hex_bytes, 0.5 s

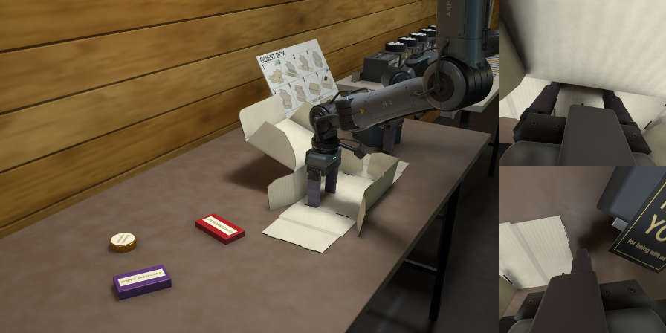R 429 580 1508, 0 100 0, 56 0 83, 0. L 189 596 1207, 0 100 0, 56 0 83, 83. Base. Camera 611, 0 39 92, 100 -1 0

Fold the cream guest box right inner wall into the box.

8617E28D18048007E2FED8008008008008008001C3800800800
